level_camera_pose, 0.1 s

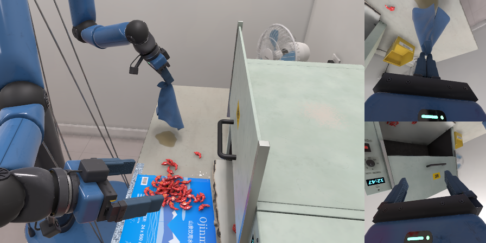R -68 392 372, 76 41 51, -56 0 83, 94. L -43 509 1010, 43 87 24, -49 0 87, 6. Camera 762, 1 57 82, 100 -1 0
R483598343576541551444500583094 L489627502543587524451500587006

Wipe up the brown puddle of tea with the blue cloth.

L488624501544586524452500588000
